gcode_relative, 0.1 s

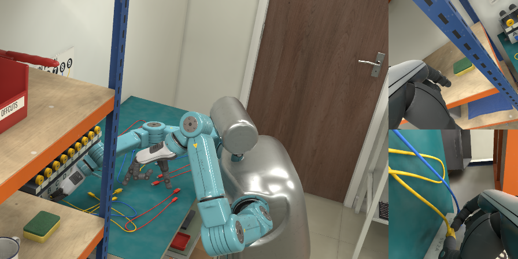R 767 -65 818, 62 -19 -76, 35 94 5, 4, tips 18 33 106, 19 59 108, 6 45 63. L 475 299 1151, 0 0 -100, -100 0 0, 72, tips 15 12 123, 16 -105 124, 6 -44 74. Base. Camera 555 1476 1938, -14 -88 -46, -99 8 14

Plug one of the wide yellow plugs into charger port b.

T1 G91 G1 X2.1 Y-0.7 Z0.0 A0.0 B0.0 C0.0 S0.0
T1 M100 (thumb) 0.0 1.0 -1.0
T1 M100 (index) 0.0 -1.0 -1.0
T2 G91 G1 X0.0 Y0.0 Z0.0 A0.0 B0.0 C0.0 S72.0
